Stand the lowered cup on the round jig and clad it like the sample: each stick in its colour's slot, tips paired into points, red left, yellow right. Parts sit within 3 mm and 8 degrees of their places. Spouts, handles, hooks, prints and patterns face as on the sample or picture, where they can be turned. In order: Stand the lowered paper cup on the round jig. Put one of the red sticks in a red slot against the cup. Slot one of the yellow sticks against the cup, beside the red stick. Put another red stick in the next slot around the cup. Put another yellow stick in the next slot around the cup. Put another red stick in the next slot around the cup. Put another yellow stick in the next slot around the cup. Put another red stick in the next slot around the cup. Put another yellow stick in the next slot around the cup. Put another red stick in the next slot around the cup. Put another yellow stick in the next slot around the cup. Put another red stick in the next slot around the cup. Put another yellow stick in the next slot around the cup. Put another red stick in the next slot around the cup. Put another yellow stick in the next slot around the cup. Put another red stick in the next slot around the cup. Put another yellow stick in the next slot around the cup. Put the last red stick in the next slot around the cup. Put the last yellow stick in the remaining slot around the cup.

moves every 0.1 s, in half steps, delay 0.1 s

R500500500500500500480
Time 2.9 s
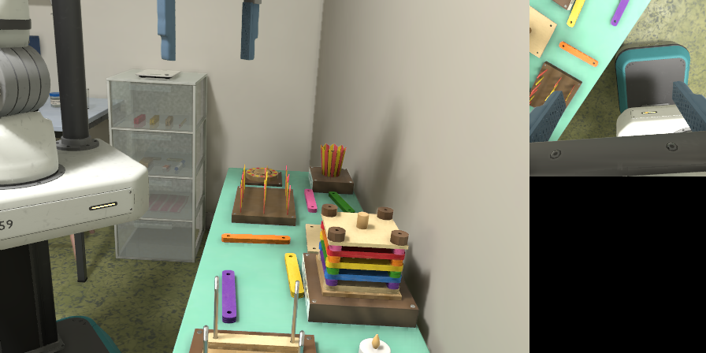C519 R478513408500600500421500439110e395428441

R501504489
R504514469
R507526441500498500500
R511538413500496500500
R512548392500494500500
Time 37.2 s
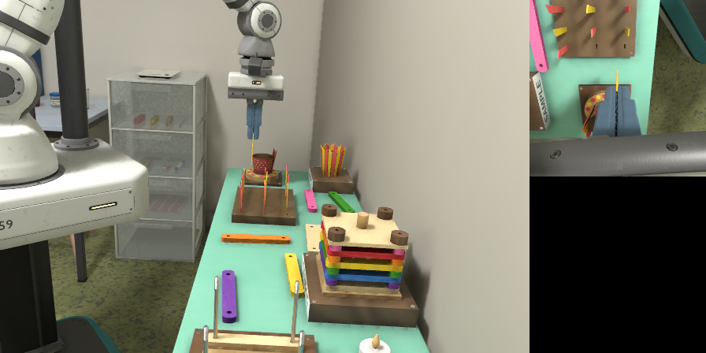C519 R494558492499600499400499490000e431438463

R558478617496442508500
R551486610496442508500
R542500599496442508500
R518536559499446508500
R493572513499454508500
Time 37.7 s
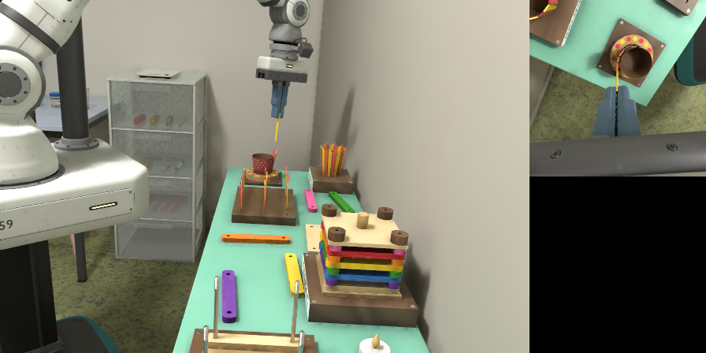C519 R507553519494600493418491444000e443450479

R477584480499468506500
R473570473
R482540481503496500500
hold
R499500498500500500500
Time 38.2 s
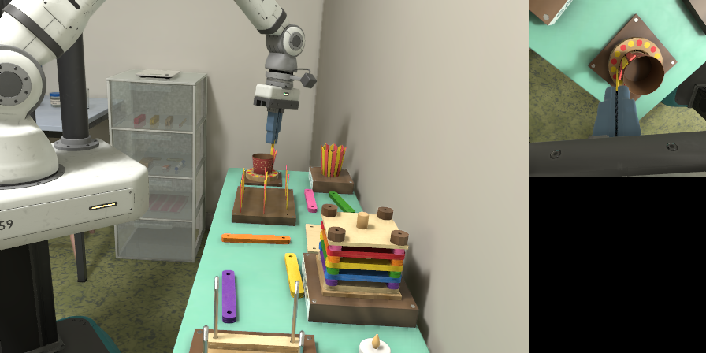C519 R504569518492599490434487426000e447455482

hold
R500500500
R500502497
R499506496
R496508495
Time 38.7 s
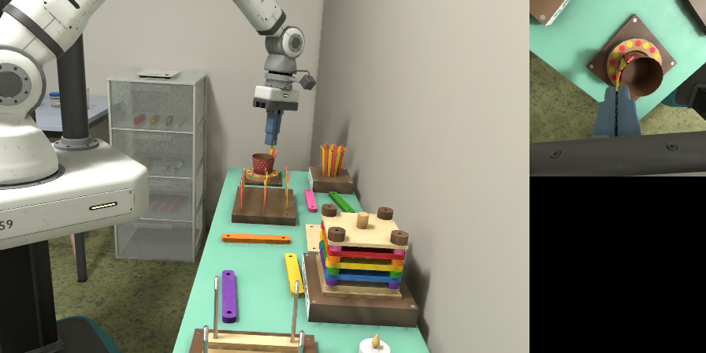C519 R504570518492599490434487426000e447455482

R496514495
R496518495
R498520497
R499516498
hold
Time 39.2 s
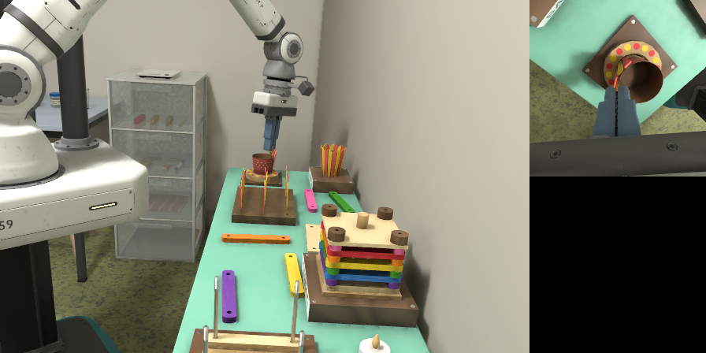C519 R503573517492599491434487426000e448456483

hold
R500500500
hold
hold
hold
R500500500500500500515
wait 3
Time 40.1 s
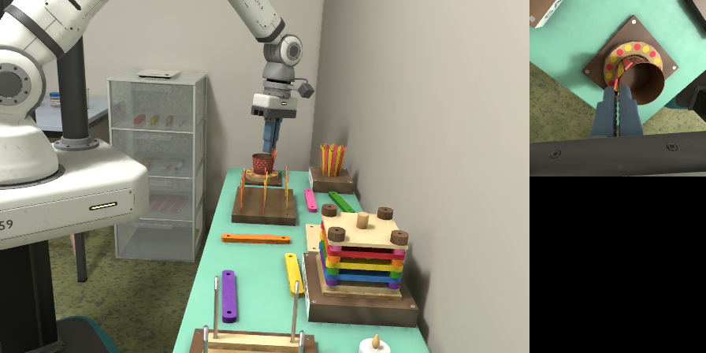C519 R503574517492599490434487426008e448456483

R500494500
R501476502
R502460496502506499500
R501464466501524494500
R499478430501546492500
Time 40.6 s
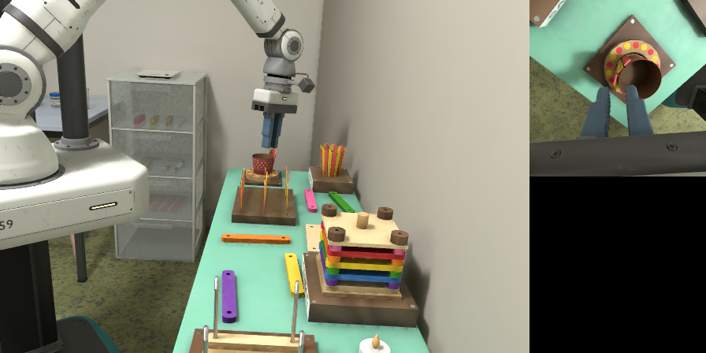C519 R503570517492599491433488427016e447455482

R495488400503564490500
R492492382504572489500
R491494375504574489500
R492498379505572491500
R495510400505560494500
